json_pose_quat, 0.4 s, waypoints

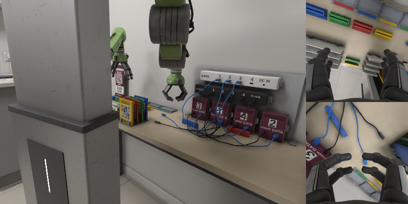R 527 -50 110, 0 1 -100, -60 80 1, 22, tips 18 -19 131, 18 19 130, -18 18 130, -18 -19 130. L 560 342 208, 2 1 -100, 1 -100 -1, 126, tips 18 74 147, 18 -74 147, -18 -74 147, -18 74 147. Base. Camera -404 -408 367, 85 45 -26, 47 -88 2
{"right": {"position": [0.527, -0.050, 0.110], "rotation": [0.002, -0.316, 0.949, 0.004], "gripper": 0.022, "thumb": [0.018, -0.019, 0.131], "index": [0.018, 0.019, 0.130], "middle": [-0.018, 0.018, 0.130], "ring": [-0.018, -0.019, 0.130]}, "left": {"position": [0.560, 0.342, 0.208], "rotation": [0.005, -1.000, -0.006, -0.011], "gripper": 0.126, "thumb": [0.018, 0.074, 0.147], "index": [0.018, -0.074, 0.147], "middle": [-0.018, -0.074, 0.147], "ring": [-0.018, 0.074, 0.147]}, "base": [0.000, 0.000, 0.000]}

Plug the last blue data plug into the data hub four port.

{"right": {"position": [0.547, 0.003, 0.030], "rotation": [0.008, -0.414, 0.910, 0.007], "thumb": [0.019, -0.019, 0.131], "index": [0.018, 0.020, 0.130], "middle": [-0.018, 0.018, 0.131], "ring": [-0.018, -0.019, 0.131]}, "left": {"position": [0.560, 0.343, 0.207]}}
